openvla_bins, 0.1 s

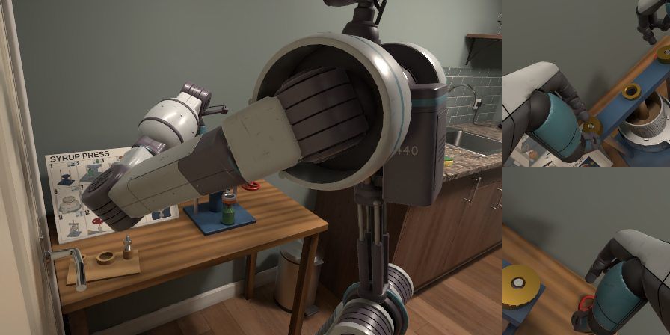R -28 -48 1469, -8 92 38, -60 -35 72, 31, tips 21 22 153, 22 94 154, 8 54 93. L -207 -58 1251, -8 93 37, 28 38 -88, 11, tips 25 -36 153, 23 -79 154, 9 -56 79. Base. Camera 705, 8 -93 -37

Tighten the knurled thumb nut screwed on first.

128 128 128 128 128 128 68 128 128 128 128 128 128 128 128 128 128 128 128 128 131 129 0 128 128 128 128 128 128 128 128 128 128 128 128
